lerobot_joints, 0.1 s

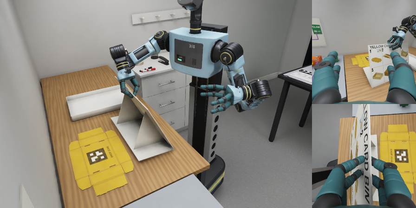R joints 60 26 -43 97 -105 95 -105, 511 -37 248, 11 49 -86, 95 -31 -6, 0, tips 19 -4 129, 19 9 131, -19 2 129, -19 -12 130. L joints -10 16 50 131 -81 79 -131, 414 330 318, 77 -63 -7, -63 -78 5, 112, tips 19 66 131, 19 -66 131, -19 -66 131, -19 66 131. Torso joints 729. Base. Camera 1106 734 753, -61 -62 -50, -70 72 -4
{"right_j1.pos": 59.6, "right_j2.pos": 25.6, "right_j3.pos": -42.6, "right_j4.pos": 97.2, "right_j5.pos": -105.1, "right_j6.pos": 94.8, "right_j7.pos": -105.2, "right_grip.pos": 0, "right_thumb_x.pos": 18.9, "right_thumb_y.pos": -4.2, "right_thumb_z.pos": 128.8, "right_index_x.pos": 18.6, "right_index_y.pos": 8.9, "right_index_z.pos": 130.8, "right_middle_x.pos": -18.6, "right_middle_y.pos": 2.3, "right_middle_z.pos": 129.3, "right_ring_x.pos": -18.6, "right_ring_y.pos": -11.7, "right_ring_z.pos": 129.9, "left_j1.pos": -9.5, "left_j2.pos": 16.3, "left_j3.pos": 50.2, "left_j4.pos": 130.6, "left_j5.pos": -81.3, "left_j6.pos": 79.3, "left_j7.pos": -131.0, "left_grip.pos": 100, "left_thumb_x.pos": 18.6, "left_thumb_y.pos": 66.1, "left_thumb_z.pos": 131.0, "left_index_x.pos": 18.6, "left_index_y.pos": -66.2, "left_index_z.pos": 131.0, "left_middle_x.pos": -18.6, "left_middle_y.pos": -66.2, "left_middle_z.pos": 131.0, "left_ring_x.pos": -18.6, "left_ring_y.pos": 66.2, "left_ring_z.pos": 131.0, "t1.pos": 729.3, "forward.pos": 0.0, "left.pos": 0.0, "turn_left.pos": 0.0}

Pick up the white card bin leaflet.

{"right_j1.pos": 61.2, "right_j2.pos": 27.9, "right_j3.pos": -42.9, "right_j4.pos": 110.2, "right_j5.pos": -108.4, "right_j6.pos": 96.7, "right_j7.pos": -97.4, "right_grip.pos": 0, "right_thumb_x.pos": 18.7, "right_thumb_y.pos": 11.3, "right_thumb_z.pos": 119.5, "right_index_x.pos": 18.6, "right_index_y.pos": -22.6, "right_index_z.pos": 110.2, "right_middle_x.pos": -18.6, "right_middle_y.pos": -23.8, "right_middle_z.pos": 110.2, "right_ring_x.pos": -18.6, "right_ring_y.pos": 17.2, "right_ring_z.pos": 113.0, "left_j1.pos": -9.6, "left_j2.pos": 16.2, "left_j3.pos": 50.3, "left_j4.pos": 130.6, "left_j5.pos": -81.2, "left_j6.pos": 79.3, "left_j7.pos": -131.0, "left_grip.pos": 100, "left_thumb_x.pos": 18.6, "left_thumb_y.pos": 66.1, "left_thumb_z.pos": 131.0, "left_index_x.pos": 18.6, "left_index_y.pos": -66.2, "left_index_z.pos": 131.0, "left_middle_x.pos": -18.6, "left_middle_y.pos": -66.2, "left_middle_z.pos": 131.0, "left_ring_x.pos": -18.6, "left_ring_y.pos": 66.2, "left_ring_z.pos": 131.0, "t1.pos": 729.4, "forward.pos": 0.0, "left.pos": -0.2, "turn_left.pos": 0.0}
